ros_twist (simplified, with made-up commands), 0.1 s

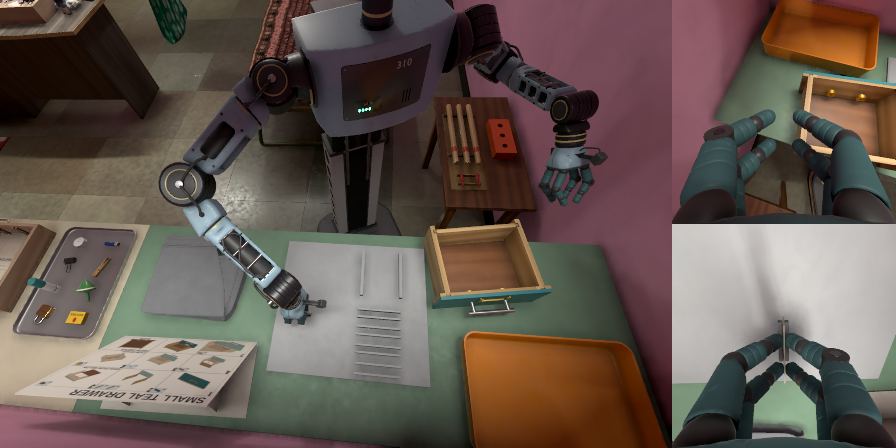R 419 -351 58, 1 0 -100, 92 -40 1, 0, tips 18 -7 132, 19 8 132, -19 8 132, -19 -7 132. L 410 399 261, 64 -6 -76, -9 -100 0, 17, tips 19 17 131, 19 -17 131, -19 -17 131, -19 17 131. Base. Camera 652 -253 947, -47 9 -88, 30 95 -6

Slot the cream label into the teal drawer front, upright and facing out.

right_twist: {linear: {x: -0.007, y: 0.005, z: 0.206}, angular: {x: 0.00, y: 0.00, z: 0.00}}
right_gripper: {position: 0.000}
right_thumb: {thumb_x: 0.000, thumb_y: 0.091, thumb_z: -0.058}
right_index: {index_x: 0.000, index_y: -0.147, index_z: -0.097}
right_middle: {middle_x: 0.000, middle_y: -0.144, middle_z: -0.086}
right_ring: {ring_x: 0.000, ring_y: 0.144, ring_z: -0.096}
left_twist: {linear: {x: 0.000, y: 0.000, z: 0.000}, angular: {x: 0.00, y: 0.00, z: 0.00}}
left_gripper: {position: 0.017}
left_thumb: {thumb_x: 0.000, thumb_y: 0.000, thumb_z: 0.000}
left_index: {index_x: 0.000, index_y: 0.000, index_z: 0.000}
left_middle: {middle_x: 0.000, middle_y: 0.000, middle_z: 0.000}
left_ring: {ring_x: 0.000, ring_y: 0.000, ring_z: 0.000}
cmd_vel: {linear: {x: 0.000, y: 0.000}, angular: {z: 0.00}}
